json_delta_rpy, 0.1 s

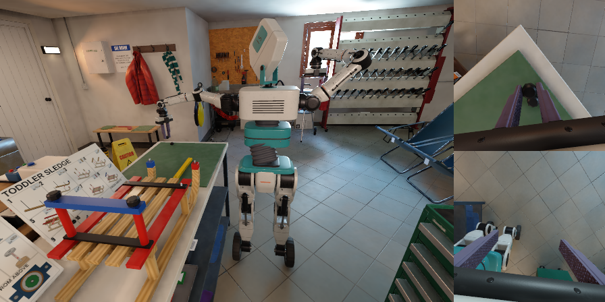R 321 -300 366, 0 0 -100, 0 -100 0, 128. L 233 776 70, 0 0 -100, 87 -49 0, 29. Base. Camera -1206 15 602, 90 18 -40, 17 -98 -4

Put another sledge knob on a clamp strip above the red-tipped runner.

{"left": {"position": {"x": -4.5, "y": -2.5, "z": 4.5}, "rotation": {"roll": -0.1, "pitch": 0.0, "yaw": 2.3}, "grip": 0.00}}
